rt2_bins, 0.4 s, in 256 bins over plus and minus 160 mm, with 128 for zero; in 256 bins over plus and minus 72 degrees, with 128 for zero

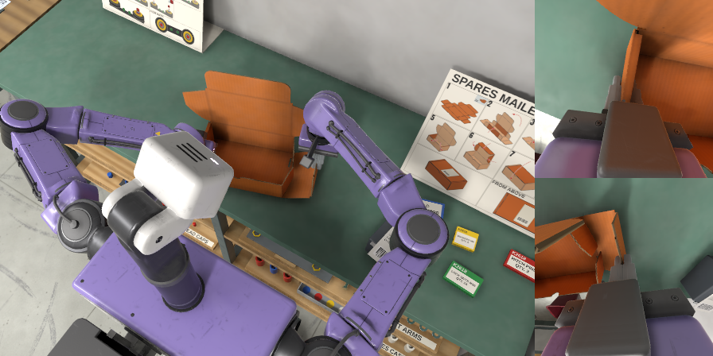R 532 0 97, -1 1 -100, 30 -95 -1, 3. L 448 300 23, 43 16 -89, 30 -95 -2, 13. Base. Camera -56 -247 1131, 41 28 -87, 52 -85 -3

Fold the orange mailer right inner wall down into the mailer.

0 119 156 148 128 128 128 240 128 128 128 128 128 128 239 128 128 128
